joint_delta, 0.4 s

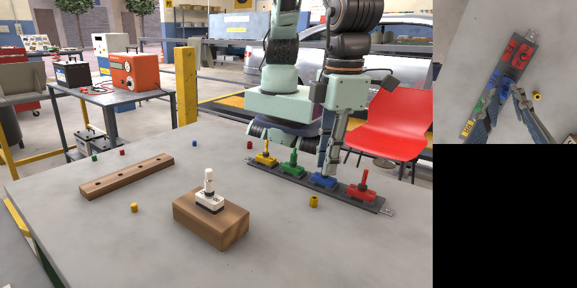R joints -30 31 16 101 -11 50 -82, 394 337 944, 0 0 -100, 73 69 0, 24. Torso joints 358. Base. Camera 917 512 1201, -67 -63 -39, -68 73 -1

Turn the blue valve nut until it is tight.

R499500499500501500504476
